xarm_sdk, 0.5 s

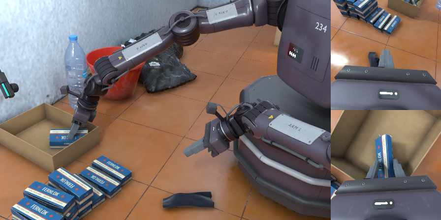R 726 -398 57, 44 -13 -89, -30 -95 -1, 39. L 434 -43 160, 65 -37 -67, -49 -87 0, 0. Camera 814 699 798, -32 -79 -52, -93 35 4
right.set_servo_cartesian([726.1, -397.9, 57.2, -179.1, -27.5, -17.8])
right.set_gripper_position(299)
left.set_servo_cartesian([433.9, -42.5, 160.3, 179.8, -48.2, -29.5])
left.set_gripper_position(0)

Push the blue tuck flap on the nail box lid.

right.set_servo_cartesian([724.2, -398.5, 50.2, -179.4, -27.5, -17.5])
right.set_gripper_position(214)
left.set_servo_cartesian([434.0, -42.4, 159.7, 179.8, -48.1, -29.5])
